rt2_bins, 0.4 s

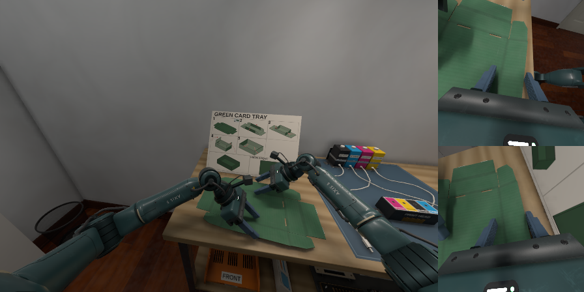R 603 -47 25, 9 71 -69, 100 -7 7, 61. L 424 -32 26, -8 -72 -69, -100 6 6, 61. Base. Camera 118 19 463, 86 18 -48, 21 -98 0

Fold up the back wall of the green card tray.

0 135 128 125 131 148 129 115 121 128 125 127 109 128 115 128 128 128
